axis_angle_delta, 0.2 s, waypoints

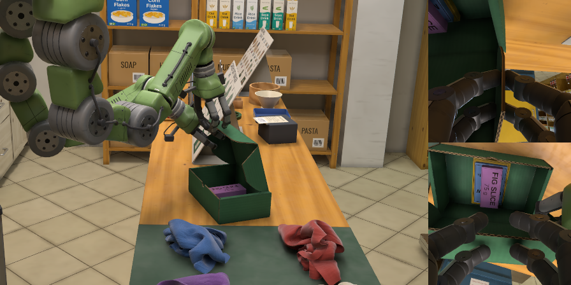R 540 1 1074, 25 0 -97, -3 100 0, 20, tips 18 -18 147, 18 17 146, -18 18 147, -18 -18 146. L 602 88 993, 76 -19 -62, 27 96 3, 0, tips 18 8 145, 18 -4 145, -18 -8 145, -18 4 145. Base. Camera -312 -1418 1592, 49 81 -33, 86 -50 3

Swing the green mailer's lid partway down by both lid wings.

right position: -5.3 -10.4 -0.9; rotation: -0.05 -1.00 -0.02 13.1; gripper: 2.0; thumb: 0.0 0.0 -0.1; index: 0.0 0.0 0.0; middle: 0.0 0.0 0.0; ring: 0.0 0.0 0.0
left position: -0.1 -0.2 0.0; rotation: 0.59 0.11 0.80 0.5; thumb: 0.0 -2.7 -1.8; index: 0.0 3.8 -2.9; middle: 0.0 3.8 -2.8; ring: 0.0 -3.7 -2.9
base: 0.0 0.0 0.0
